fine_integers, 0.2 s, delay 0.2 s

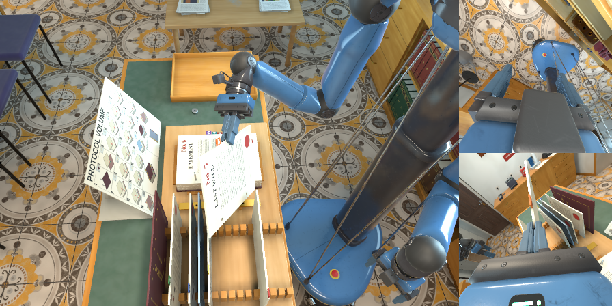R 487 -188 375, 62 73 -30, 64 -69 -35, 5. L 269 281 167, 0 0 -100, 0 -100 0, 94. Base. Camera 743 282 1105, -27 -49 -83, -88 48 1
48735,-18825,37475,-20328,-5171,-12489,454,26943,28103,16678,31404,9,15,9400,0,0,0

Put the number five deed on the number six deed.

46810,-25012,36052,-19192,-1629,-12595,44,26939,28116,16673,31409,9,17,9400,2,-15,-1
